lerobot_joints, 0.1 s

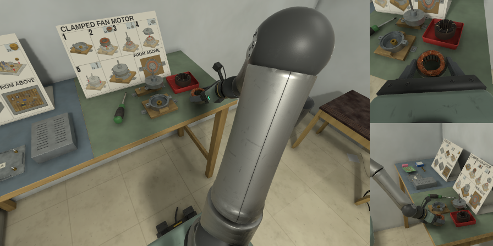R joints 52 20 9 119 79 45 54, 515 -242 45, 76 27 -59, 34 -94 0, 77. Torso joints 329. Base. Camera 2 111 539, 59 -33 -74, -48 -87 0
{"j1.pos": 52.4, "j2.pos": 20.0, "j3.pos": 8.8, "j4.pos": 119.2, "j5.pos": 78.6, "j6.pos": 45.0, "j7.pos": 53.8, "grip.pos": 70, "t1.pos": 329.0, "forward.pos": 0.0, "left.pos": 0.0, "turn_left.pos": 0.0}

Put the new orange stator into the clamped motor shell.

{"j1.pos": 49.7, "j2.pos": 16.0, "j3.pos": 9.9, "j4.pos": 119.3, "j5.pos": 76.6, "j6.pos": 45.4, "j7.pos": 58.8, "grip.pos": 60, "t1.pos": 329.3, "forward.pos": -0.1, "left.pos": 0.0, "turn_left.pos": 0.0}
